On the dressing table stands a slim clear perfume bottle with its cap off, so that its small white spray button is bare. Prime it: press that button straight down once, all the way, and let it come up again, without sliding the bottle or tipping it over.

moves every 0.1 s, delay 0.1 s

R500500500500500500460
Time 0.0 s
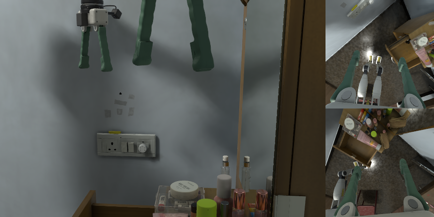C511 R500509378500600500563500422124e460408322 L449521504500600500563500422124e383430528

R502502505500498499460
R504505513500495497460
R508509523499491495460
R511513534498486492460
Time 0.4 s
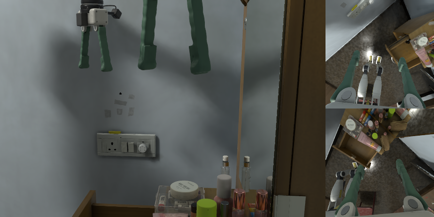C511 R501511382503600500567498426097e461408324 L449521504500600500563500422124e383430528

R515517544498482489460
R519521551499479488460
R521524555499478487460
R522525555499477486460
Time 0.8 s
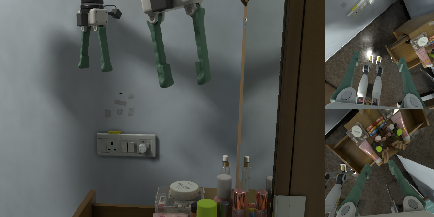C511 R509519402519598499584483448052e468405341 L449521504500600500563500422124e383430528

R522526555500477486460e517513546
R523527555500477487469e522530534
R524528553499476486500e523539528
R525530551499476486500e520541525
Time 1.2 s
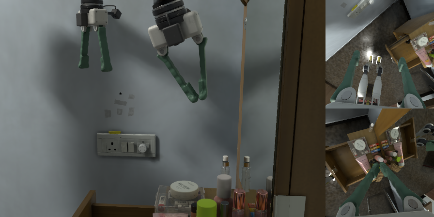C511 R519531426536593506592465480000e477411363 L449521504500600500563500422124e383430528

R525531551500477486500e518545521
R525532550500477486500e516549518
R526534547499477486500e513552513
R527536545499476485500e509545516
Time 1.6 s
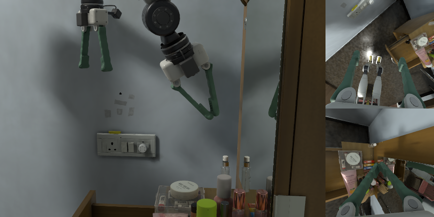C511 R530545448549585519585448513000e485430374 L449521504500600500563500422124e383430528

R525532539500479486500e505537514
R520526532500483489500e503532510
R515520521500487492500e502525505
R511510514501492494500e501514502
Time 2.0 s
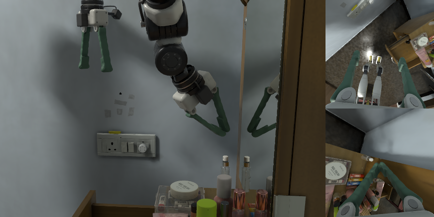C511 R539559464556577532568436536000e488448381 L449522504500600500563500422124e383430528

R506505506501496497500
R503501502
R501500500500499500500
hold
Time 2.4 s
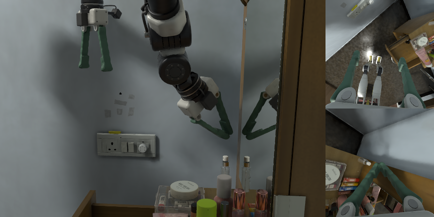C511 R541561466557574535563433539000e488452383 L449521504500600500563500422124e383430528

hold
R501504500
R502509500
R502515499
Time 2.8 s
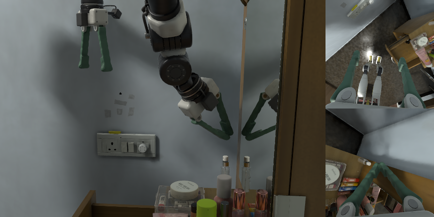C511 R542562466556575536563433540000e488452383 L449521504500600500563500422124e383430528

R502519500
R502519500
R501517500500500499500
R500514500
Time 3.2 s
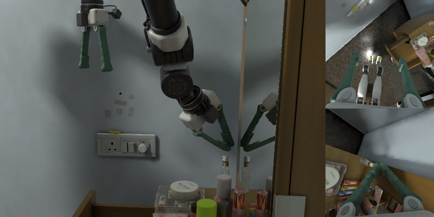C511 R543570466556575535563433540000e488457385 L449521504500600500563500422124e383431528

R500512499
R499509500
R499509500
R498510499
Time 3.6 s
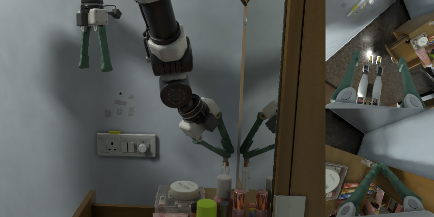C511 R543574466557574536562433539000e488461387 L449521504500600500563500422124e383430528

R498511499
R499511499
hold
hold
R499506499
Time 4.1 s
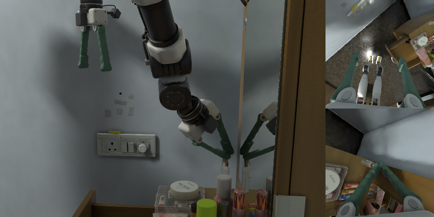C511 R543575466558573536562432539000e487462387 L448521504500600500563500422124e383431528

R499500499
R501491500
R500483500
R497472500
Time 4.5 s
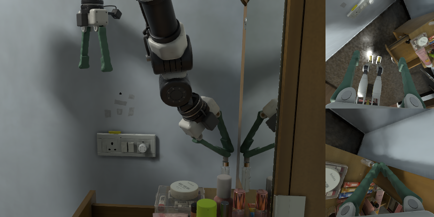C511 R543572466557574535563433540000e488460386 L449522504500600500563500422124e383431528

R493465498500500500540
R486462495500500500540
R479462493500500500540
R473464491500500501540
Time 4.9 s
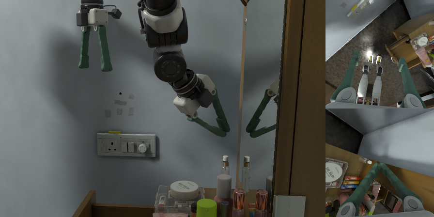C511 R538557465557574536562433540004e488450381 L449521504500600500563500422124e383431528

R469468489500500501540e500479480
R467473488500500500540
R469479489499500500540
R475486491499501500540
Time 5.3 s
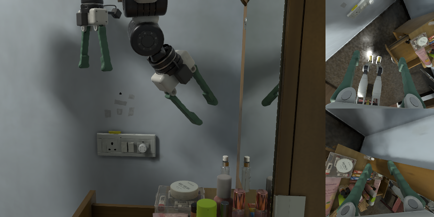C511 R524543460557574536562432539059e487440372 L449521504500600500563500422124e383430528

R482490494500501500540
R490495497500500501540
R497498499499500500530
R500500500499500500500
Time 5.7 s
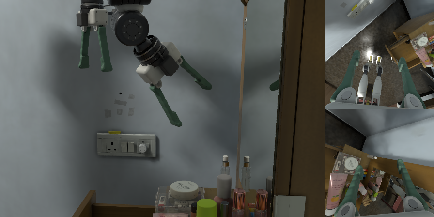C511 R518540458557574536563433539116e487436370 L449521504500600500563500422124e383430528

hold
hold
hold
hold
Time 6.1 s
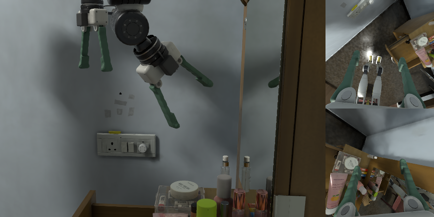C511 R518540458557574536563433540124e487436371 L449521504500600500563500422124e383430528

hold
hold
hold
hold
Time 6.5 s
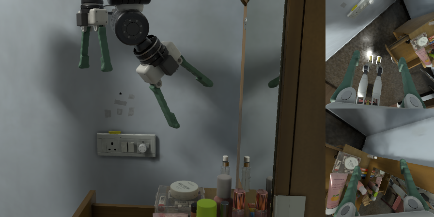C511 R518540458557574536563433540124e487436371 L449521504500600500563500422124e383430528

hold
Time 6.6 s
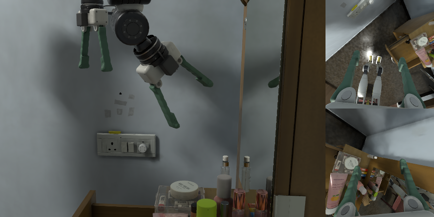C511 R518540458557574536563433540124e487436371 L449521504500600500563500422124e383430528

hold
hold
hold
hold
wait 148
done
